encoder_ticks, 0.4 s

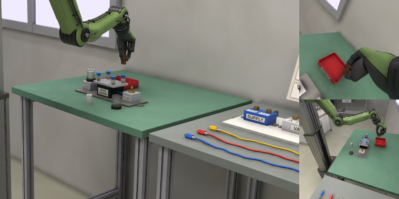R joints 28 -5 78 -69 -7, 637 -101 985, 0 0 -100, 99 14 0, 13, tips 14 31 124, 24 60 125, 6 59 125, -10 43 56. Torso joints 871. Base. Camera -1156 -1287 1354, 84 49 -25, 51 -86 4
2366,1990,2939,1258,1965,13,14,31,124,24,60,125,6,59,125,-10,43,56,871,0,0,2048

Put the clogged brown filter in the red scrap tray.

2458,1956,2654,1449,1924,0,16,50,119,22,50,122,6,51,122,-10,43,56,871,0,0,2048
